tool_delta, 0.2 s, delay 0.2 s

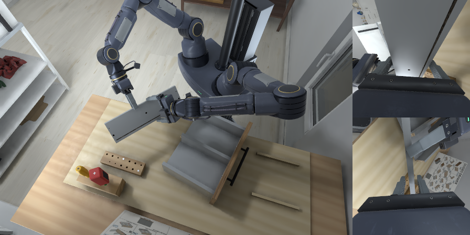R -193 734 494, 36 77 -53, 42 -64 -64, 32. L -109 772 497, -73 58 34, 36 77 -53, 100. Base. Camera 988, -1 86 51, 100 2 0

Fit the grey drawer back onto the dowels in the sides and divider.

R500500542500500500500 L500500499500500500490 B500500500
